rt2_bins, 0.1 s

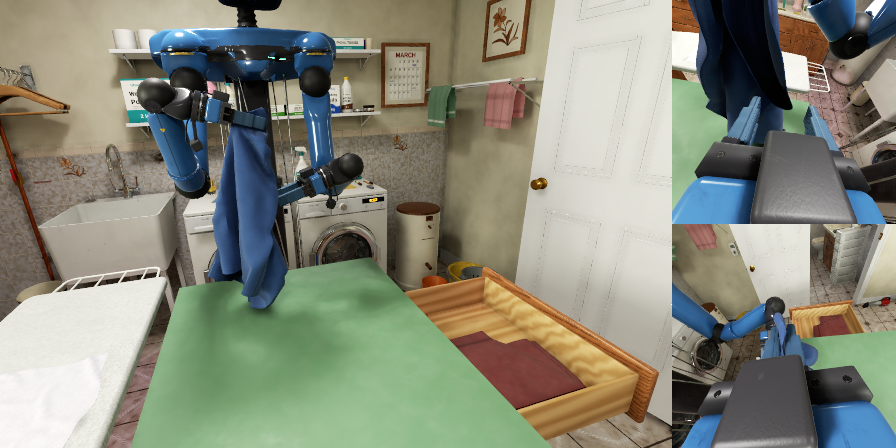R 512 -37 673, -6 95 -30, 100 6 0, 9. L 453 3 468, -1 -95 -31, -100 1 0, 64. Base. Camera 1389 -111 697, -91 27 -32, 29 95 -4

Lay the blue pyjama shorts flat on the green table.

0 128 128 128 128 128 128 242 128 121 126 128 128 128 82 128 128 128
